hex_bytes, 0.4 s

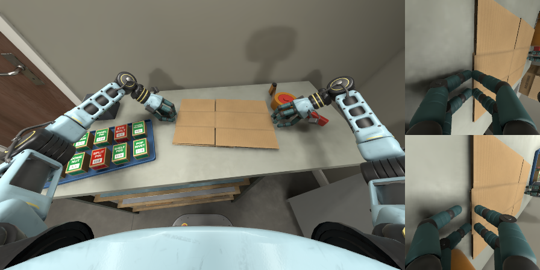R 332 460 405, -67 74 4, -74 -67 4, 20, tips 19 -26 131, 19 11 131, -19 10 131, -19 -10 131. L -139 468 432, 67 74 -4, 74 -67 -4, 0, tips 19 5 131, 19 -8 131, -19 -7 130, -19 6 130. Base. Head 0 55. Camera 489, 0 82 57, 100 0 0

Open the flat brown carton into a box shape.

803871852800800800E558008697FC80079D7DA8007A57DC80085B7DC7FE879884800800800FFF800800800800800800800800800800800800800800800800800
